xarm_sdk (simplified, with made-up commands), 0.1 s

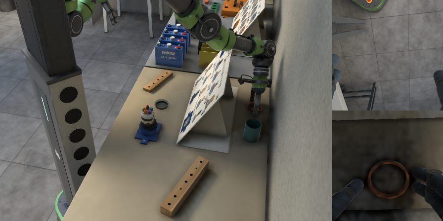R 570 -342 866, 1 0 -100, 70 71 1, 68, tips 0 -43 145, 12 42 147, -12 42 147. L 272 420 1042, 0 0 -100, -51 86 0, 126, tips 0 75 145, 12 -74 147, -12 -74 147. Base. Camera -399 -1091 1802, 44 63 -64, 82 -57 0
right.set_servo_cartesian([570.2, -341.8, 866.3, 179.5, 0.2, 135.6])
right.set_gripper_position(456)
right.move_thumb(0.0, -43.0, 145.1)
right.move_index(11.5, 41.8, 146.5)
right.move_middle(-11.5, 41.6, 146.5)
left.set_servo_cartesian([272.1, 420.3, 1042.3, 180.0, 0.0, -149.6])
left.set_gripper_position(850)
left.move_thumb(0.0, 75.2, 145.4)
left.move_index(11.5, -74.1, 146.5)
left.move_middle(-11.5, -74.1, 146.5)
base.move(0.0, 0.0, 0.0)

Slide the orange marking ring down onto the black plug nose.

right.set_servo_cartesian([569.9, -341.9, 865.0, 179.6, 0.1, 135.5])
right.set_gripper_position(446)
right.move_thumb(0.0, -40.6, 145.2)
right.move_index(11.5, 39.6, 146.6)
right.move_middle(-11.5, 39.3, 146.6)
left.set_servo_cartesian([272.3, 420.2, 1042.2, 179.9, 0.0, -149.6])
base.move(0.1, 0.0, 0.0)
